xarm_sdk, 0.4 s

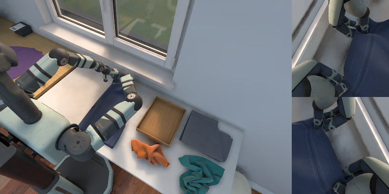R 640 -68 69, 6 -9 -99, 92 38 2, 0, tips 14 42 100, 19 49 105, 5 47 105, -11 43 102. L 643 58 71, 7 5 -100, -88 47 -4, 0, tips 16 -45 101, 18 -50 107, 3 -39 103, -11 -39 102. Base. Camera -33 -523 1028, 55 25 -80, 49 -87 7
right.set_servo_cartesian([640.4, -67.9, 68.6, 179.0, 6.1, 112.3])
right.set_gripper_position(0)
right.move_thumb(14.2, 41.9, 100.0)
right.move_index(18.8, 49.2, 105.5)
right.move_middle(5.2, 46.8, 104.8)
right.move_ring(-10.9, 42.8, 102.4)
left.set_servo_cartesian([642.8, 57.9, 71.4, -177.7, 4.2, -118.0])
left.set_gripper_position(0)
left.move_thumb(15.8, -45.1, 100.5)
left.move_index(18.5, -50.0, 106.7)
left.move_middle(3.2, -39.4, 102.6)
left.move_ring(-10.9, -38.8, 102.4)
base.move(0.0, 0.0, 0.0)

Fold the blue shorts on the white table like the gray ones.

right.set_servo_cartesian([640.1, -67.6, 70.2, 178.5, 6.3, 112.4])
right.move_thumb(19.1, 69.6, 79.2)
right.move_index(15.9, 22.7, 91.3)
right.move_middle(4.4, 34.9, 98.4)
right.move_ring(-10.9, 41.8, 102.4)
left.set_servo_cartesian([642.3, 58.2, 72.0, -177.3, 4.3, -118.0])
left.set_gripper_position(4)
left.move_thumb(19.7, -74.2, 77.5)
left.move_index(15.5, -19.1, 90.6)
left.move_middle(4.0, -33.4, 98.5)
left.move_ring(-10.9, -39.2, 102.4)
